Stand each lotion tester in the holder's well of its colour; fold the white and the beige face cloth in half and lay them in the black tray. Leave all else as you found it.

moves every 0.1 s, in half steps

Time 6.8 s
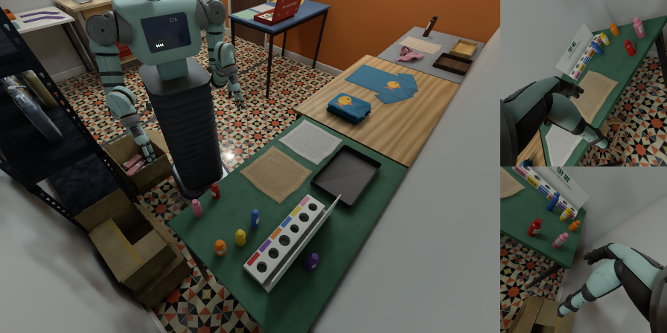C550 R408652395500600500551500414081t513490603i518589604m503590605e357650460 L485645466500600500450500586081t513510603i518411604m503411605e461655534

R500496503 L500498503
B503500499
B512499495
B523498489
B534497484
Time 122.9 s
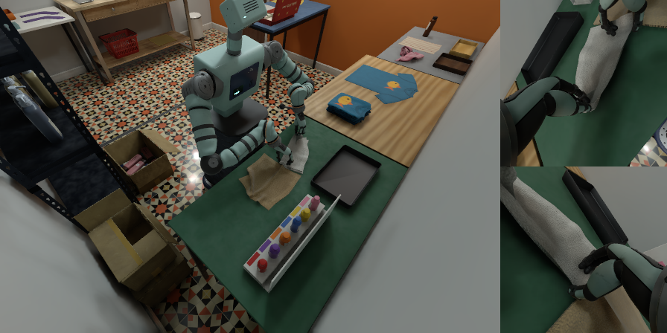C550 R544705432501600499591499458033t513518604i518563605m503563605e463670397 L563696476486597520443475578000t514454603i519441605m503446604e585673549

hold
Rt500503500i500496500m500501500
Rt500503500
Rt500503500i500500501
Rt500503500
Rt500503500m500501501
Rt500503500i500499500
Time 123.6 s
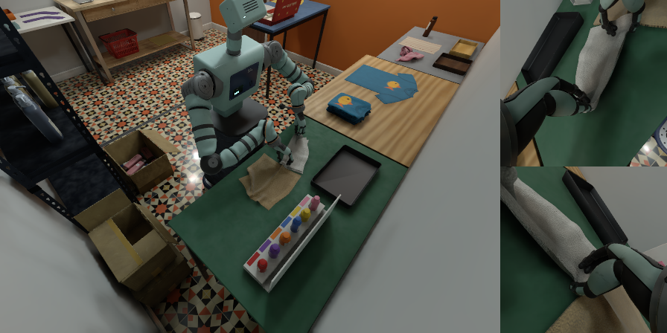C550 R544705432501600499591499458029t513523604i518564606m503565605e463670397 L563695476486597520443476578000t514454603i519441605m503446604e585673549

Rt500503500
Rt499503500
Rt499503500
R497508500t500503500
Rt500504500
Rt500504500
Rt500504500
Rt500505500
Rt499506500
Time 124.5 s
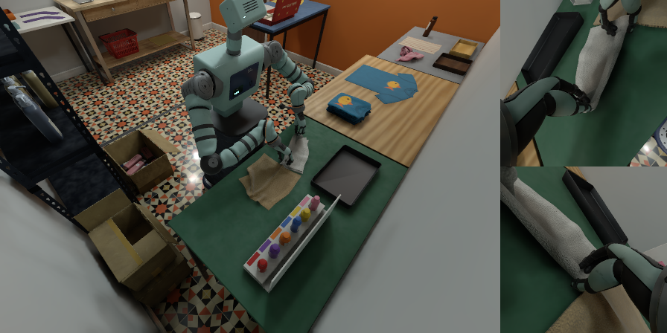C550 R544705432501600499591499458023t513529605i518564606m503565605e463670397 L563695476486597520443476578000t514454603i519441605m503446604e585673549

Rt499506499
Rt499507499
Rt499507499
hold
Rt499505500
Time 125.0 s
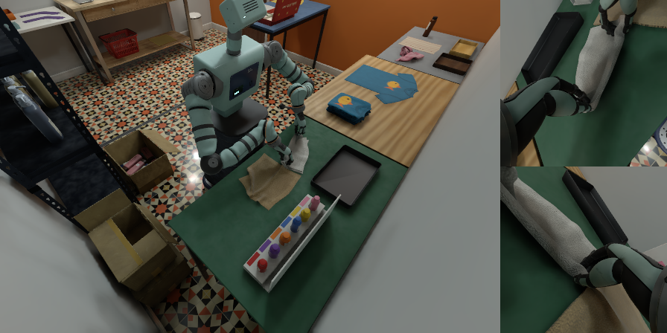C550 R544705432501600499591499458014t513537605i518564606m503564605e463670397 L563695476486597520443476578000t514454603i519441605m503446604e585673549

Rt501509497i500492499m501497500
Rt502518492i500484497m501492499
Rt503526487i499479495m501489498
R496498502
R493486503i499479494m500492498
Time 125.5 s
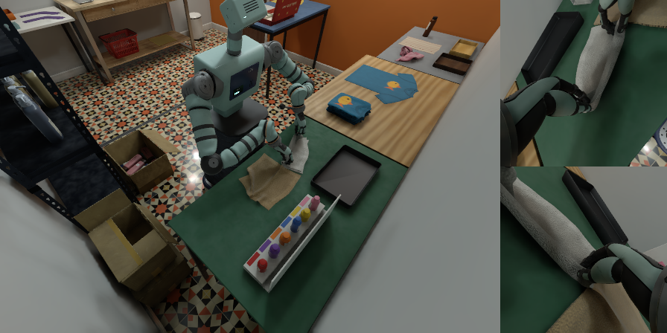C550 R544705432501600499591499458000t513548602i517561605m504560605e464670397 L564696476486597520443475578000t514454603i519441605m503446604e585673549

R494468501m500492498
R497454500
R499458502
R499468502
R499482502
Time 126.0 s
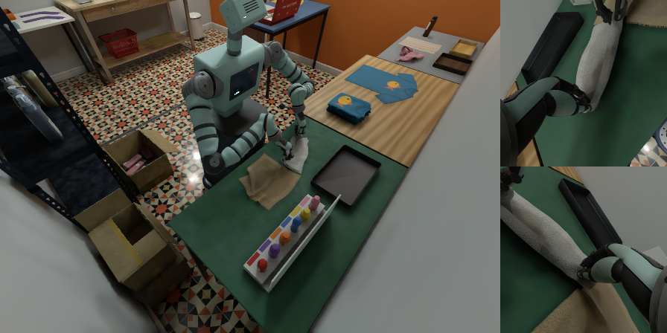C550 R544696433500600500591500458000t513548602i517560605m504559605e466667395 L563695476486597520443475578000t514454603i519441605m503446604e585673549

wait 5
R500498500
hold
R499498502
hold
hold
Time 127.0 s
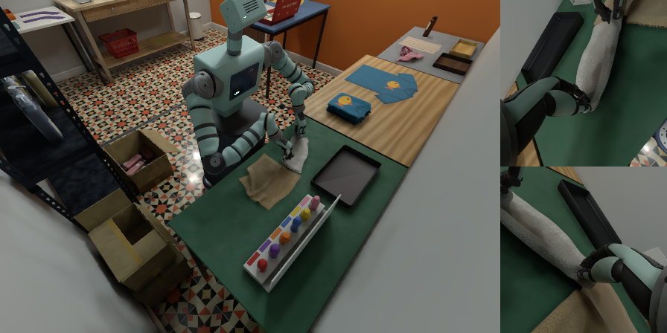C550 R544696433500600500591500458000t513548602i517560605m504559605e466667395 L563695476486597520443475578000t514454603i519441605m503446604e585673549

R500490500 L503490500498500499500
R502482501500502500500 L510478497497500498500
R506468502500504500500e521484495 L521462495493500495500
R512454501500506500500t503519489e529476494 L531448495490498493500
R517444500500506500500e538472495 L535440493489498492500
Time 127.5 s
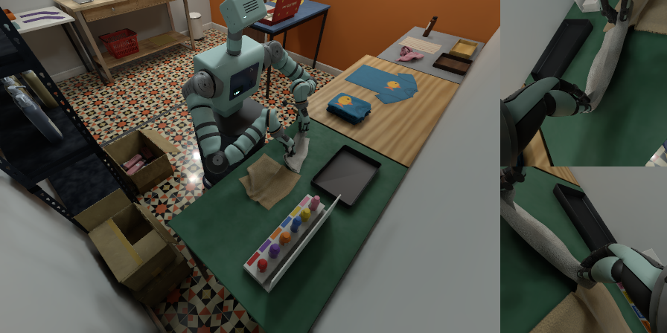C550 R546689432500600500590500456000t513548602i517560605m504559605e471664395 L568688474489598515442481579000t514454603i519441605m503446604e588669549

R520440500498508499500 L540438489487498491500e518476496
R523440499498508499500 L543440484487498491500e513480495
R528442495500506497500 L547446482489498492500e512482494
R532444493498506496500 L550450479490500490500e507490490
R533448489495508494500 L549454476488500489500
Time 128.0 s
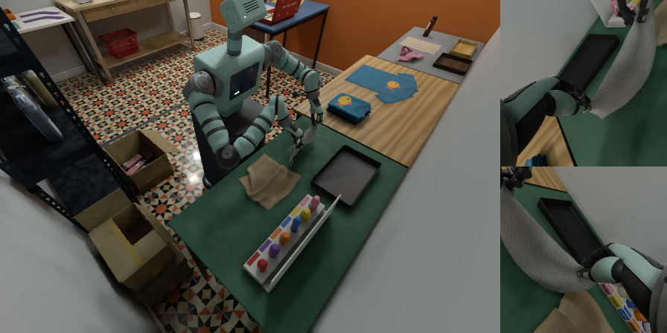C550 R554674431501600499586499450000t513548602i517560605m504559605e482655394 L582673469497600504440495580000t514454603i519441605m503446603e592663548

R531452488496508492500 L549458476485500490500
R527460493497506493500 L546464477487500491500
R519472494 L532472483491500491500
R511482495 L519480491m500503499
R504490498498500499500 L508488496
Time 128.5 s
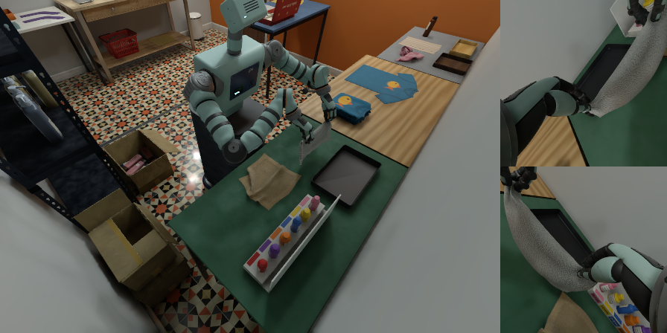C550 R561665429505600497584494446000t513548602i517560605m503559605e488649394 L593665464504600495440506580000t514453602i519441605m503446603e593662545

L500496500498500499500
L497498500
hold
hold
hold
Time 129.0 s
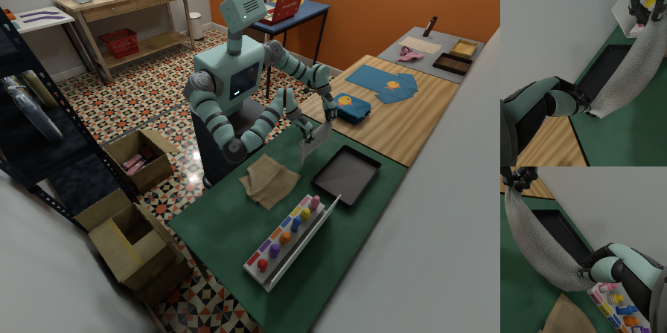C550 R561665429505600496584493446000t513548602i517560605m503559605e488648394 L593665464504600494440507580000t514453602i519441605m503448603e593662546

hold
hold
hold
hold
hold
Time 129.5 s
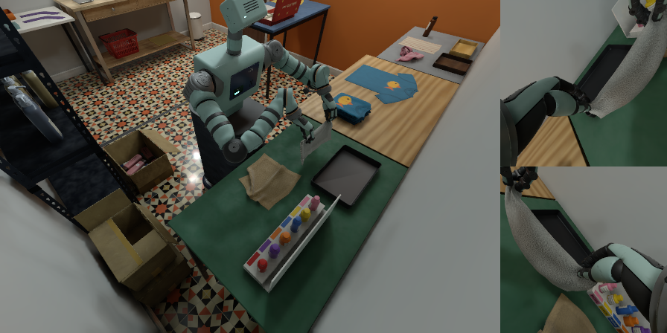C550 R561665429505600496584493446000t513548602i517560605m503559605e488648394 L593665464504600494440507580000t514453602i519441605m503448603e593662546

L497496500
hold
hold
hold
hold
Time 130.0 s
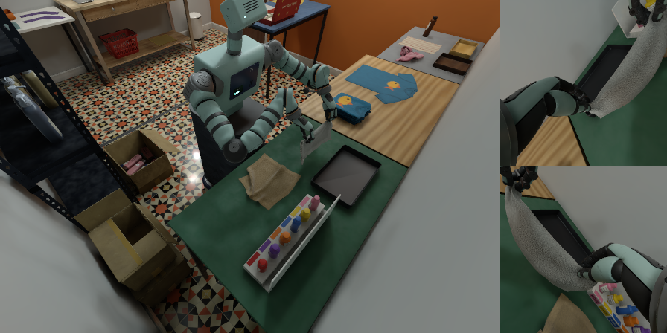C550 R561665429505600496584493446000t513548602i517560605m503559605e488648394 L593665464504600494440507580000t514453602i519441605m503448603e593662546

hold
hold
hold
hold
hold
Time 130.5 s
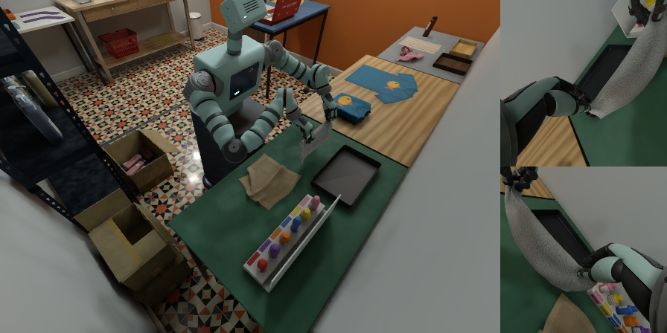C550 R561665429505600496584493446000t513548602i517560605m503559605e488648394 L593665464504600494440507580000t514453602i519441605m503448603e593662546

R505496493 L505496493
R514496483498500496500 L514498483500500497500
R531498471495500494500 L529498469496500495500e491516474
R546500457493500493500 L544498455493500493500
R558500443490500490500 L558498443491500489500
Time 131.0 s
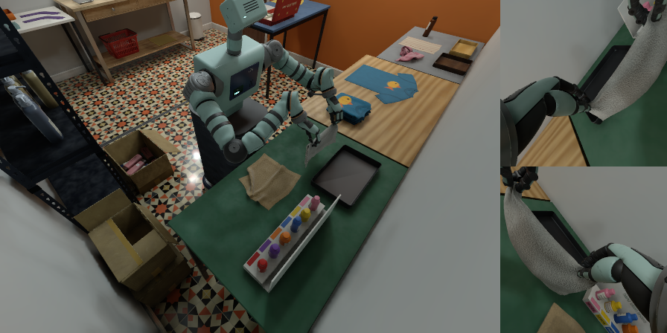C550 R568665422509599493584489446000t513548602i517560605m503559605e488649395 L600665457507599492440511579000t514453602i519441605m503448603e592664541

R567500435488500486500 L567498437488498486500
R571500432486500485500 L569500434484498484500
R572498431484498484500 L571500432484500481500
R571500432483498483500m500492497 L571498432484500481500
R571500432484500481500 L572498434484498481500
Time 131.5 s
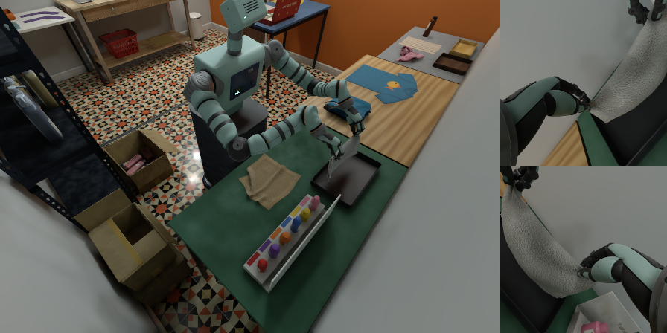C550 R589666403521596481582472449000t513549602i517560605m503559605e492647397 L620666438521596481442528577000t513453602i519441605m503448603e591664531

R572498431486500482500e526478511 L572498434486498482500
R572500434484498484500e533474516 L569500434484500484500
R569502434486498485500e540476524 L567502435486500485500
R563506439489500487500e544478531 L564506442489500487500
R545518454494500491500 L546518457491500491500
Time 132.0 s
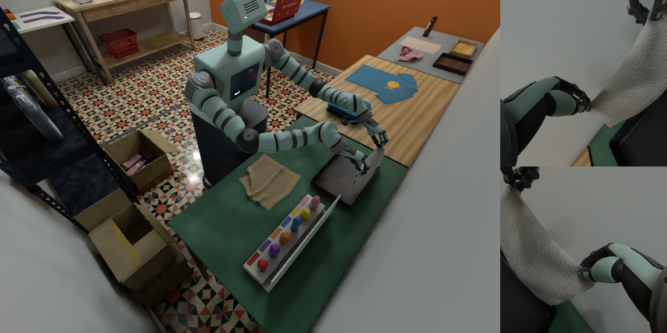C550 R609668385532590470577457454000t513549601i517560605m503559605e502641402 L640668420533590471446543572000t513452602i519441605m503448603e591658518

R527532473 L529530474
R510540490498500496500 L510540490
R495546504 L496546502
R482546514500500500500 L483546513500500500500
R475542521502500501500 L475542521502500501500
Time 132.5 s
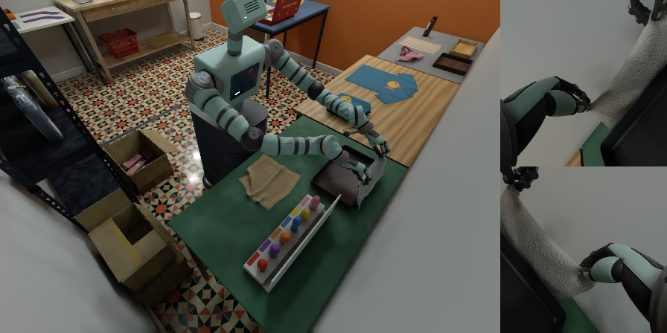C550 R612680382534589469577454454000t513549601i517560605m503559605e504645407 L643680418534589469447546571000t513452602i519441605m503448603e589661516

R469536527503500502500 L469536527503500502500
R465532529504500505500 L467532528504500505500
R465530529504500505500 L466530530504500505500
R466532530505500503500 L466532530505500503500
R466532530505500503500e481520496 L466532530505500503500
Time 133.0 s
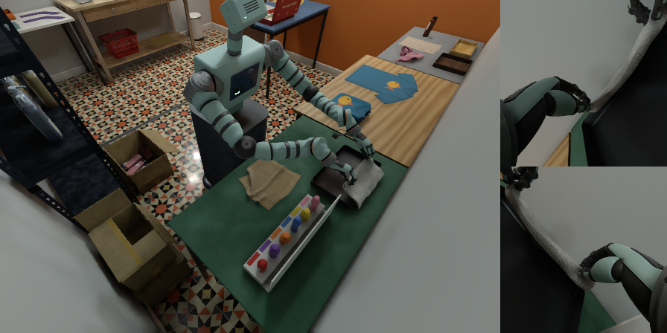C550 R603690390531591472578459453000t513549601i517560605m503559605e497655404 L635690425531591472445541573000t513452602i519441605m503448603e585670525

R466530530505500506500 L466530527505500506500
R466532530505500506500 L467530528505500506500
R466532530505500503500 L466532530504500505500
R467532528504500505500 L467532528504500505500e490518527
R469530527504500505500 L469530527504500505500
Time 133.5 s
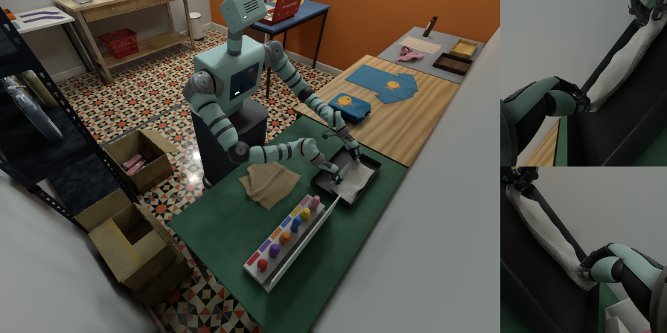C550 R595699397527593475580464451000t513549602i517560605m503559605e491661404 L627699432527593475443536574000t513452602i519441605m503448603e581676532

R475524521 L474522523
R481514516502500501500 L481514516502500501500
L490506507
R494500501
hold
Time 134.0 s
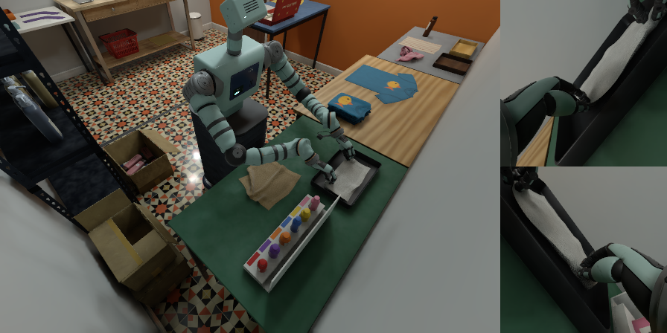C550 R590704401525594477580466451000t513549602i517560605m503559605e488665404 L622704437525594477443534575000t513452602i519441605m503448603e579679536

hold
hold
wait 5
L500494500
L503494500t503489494i498515496m500500501
L503492500t501507500i498510498m500499501
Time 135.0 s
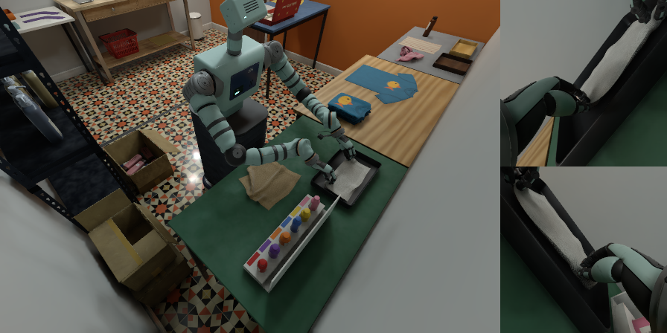C550 R590704401525594477580466451000t513549602i517560605m503559605e488665404 L622703437525594477443534575000t512453602i519442605m503449603e579679536

L503492500t500517502i499509500m500501502
L505490503502500501500t501519502i499503500m500496502
L507488507t502522502i499501500m500494503
L509484511500500503500m500493502
L510482514501500506500t500505500i498503499m501494502
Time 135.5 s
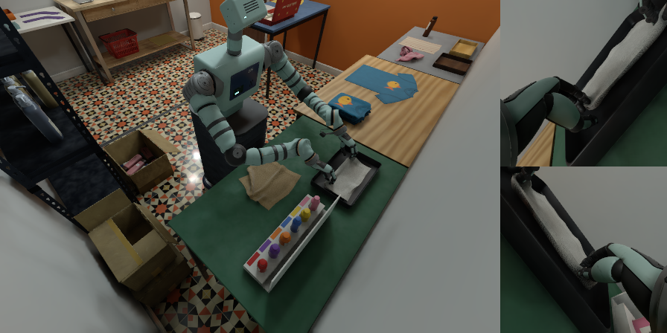C550 R590704401525594477580466451000t513549602i517560605m503559605e488665404 L624701438523595478442532575021t513478604i519442606m503447605e581677536

L510478514503500507500i498505499
L511474515503500507500t499498500m501495501
L513470517503500507500i498508498
L511468515503500507500t500499500i498509497
L506470512i499506498m500498501
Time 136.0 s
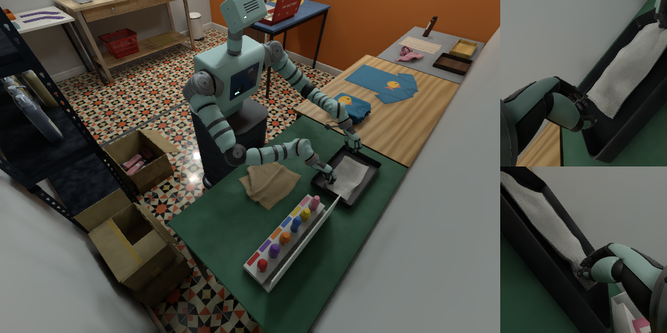C550 R590704401525594477580466451000t513549602i517560605m503559605e488665404 L627694442517596479441527576019t513477604i517448604m504442606e585673538

L503476510500500503500i500499500m500502499
Li501497501
R499496502 L499494502m500502499
hold
hold
R498494499t503518490
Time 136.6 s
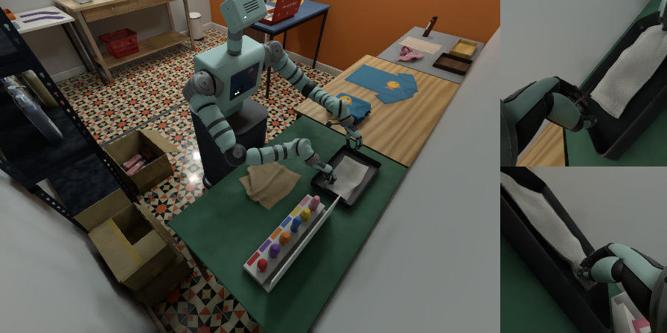C550 R590704401525594477580466451000t513549602i517560605m503559605e488665404 L628692443516597479440526576018t513476604i518446605m504445605e586672539

R498492499t502508495i500484496m501493498
R498492499t500489501i500490498m500495499
R498490499t500479503i500495500m500496501
R497484500502500501500t499476502
R496476502503500502500t500479501
